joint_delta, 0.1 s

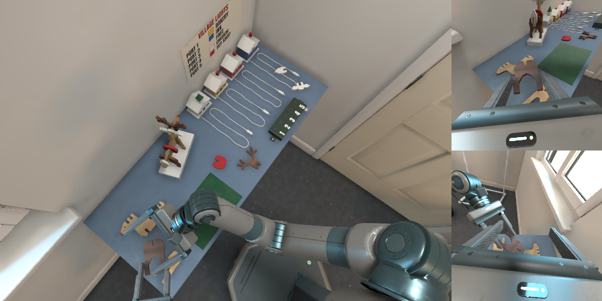R joints 21 -8 -11 119 36 -95 136, 594 57 283, 42 73 -55, 91 -36 21, 128. L joints 5 26 -19 111 -124 53 -32, 573 110 106, 51 -68 -52, -79 -61 1, 77. Torso joints 856. Base. Camera 410 -91 1119, 14 -26 -95, -87 -49 1

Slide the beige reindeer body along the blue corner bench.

R500501502499503501499500 L502498499499497501502490 B492520536
